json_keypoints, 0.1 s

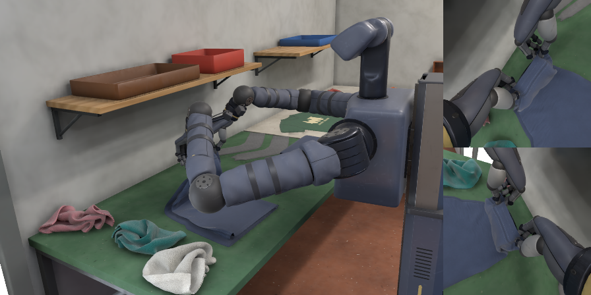R 573 -19 155, -1 0 -100, 85 52 0, 0, tips 15 55 117, 23 58 126, 3 57 125, -13 52 122, -28 52 109. L 584 103 155, -1 0 -100, -84 54 1, 0, tips 14 -53 118, 22 -61 127, 2 -58 126, -13 -50 122, -27 -52 109. Base. Camera -155 1172 647, 48 -82 -32, -87 -49 -5
{"right": {"points": [573.7, -19.8, 274.7, 564.3, -24.6, 154.7, 581.4, -14.1, 154.6], "thumb": [14.7, 55.4, 116.8], "index": [22.7, 57.9, 125.6], "middle": [3.4, 56.5, 125.0], "ring": [-12.6, 51.6, 121.7], "little": [-27.5, 52.5, 109.3]}, "left": {"points": [584.4, 102.4, 275.3, 575.2, 108.4, 155.4, 592.1, 97.6, 155.2], "thumb": [14.5, -53.4, 118.3], "index": [21.8, -60.8, 126.8], "middle": [2.3, -58.1, 126.3], "ring": [-12.6, -50.4, 122.2], "little": [-27.4, -51.6, 109.4]}, "base": [0.0, 0.0, 0.000]}

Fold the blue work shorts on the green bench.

{"right": {"points": [568.2, -19.7, 277.7, 559.4, -24.5, 157.7, 576.5, -14.0, 157.7], "thumb": [20.4, 76.6, 102.4], "index": [19.4, 32.0, 113.3], "middle": [4.7, 44.7, 119.4], "ring": [-12.0, 51.3, 121.4], "little": [-27.3, 52.8, 109.3]}, "left": {"points": [578.7, 102.4, 278.5, 570.3, 108.4, 158.5, 587.1, 97.6, 158.5], "thumb": [20.6, -78.4, 101.4], "index": [19.4, -31.5, 113.5], "middle": [4.8, -42.2, 118.2], "ring": [-12.5, -49.6, 121.8], "little": [-27.2, -51.9, 109.4]}, "base": [-48.4, 0.0, 0.000]}
